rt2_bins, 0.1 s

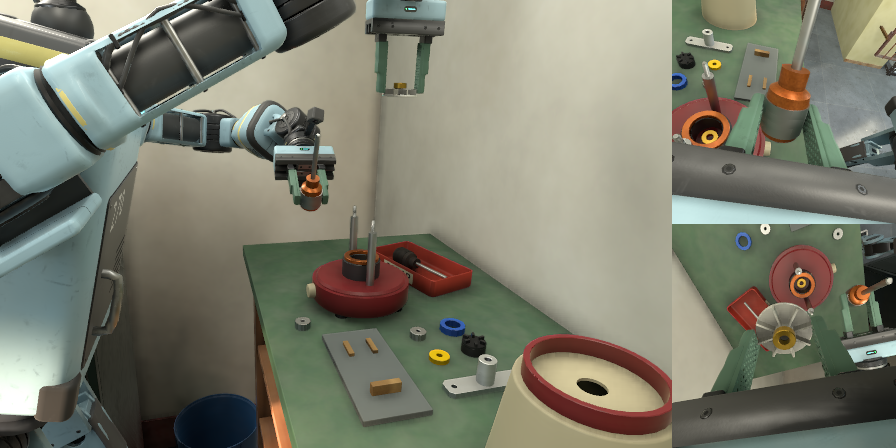R 516 -2 386, 0 0 -100, -100 8 0, 51. L 390 62 195, -5 -90 -44, -100 5 1, 37. Base. Camera 221 -726 399, 25 92 -30, 97 -25 3

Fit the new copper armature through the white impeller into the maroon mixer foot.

0 128 128 128 128 128 128 159 140 130 132 108 128 128 191 128 128 128
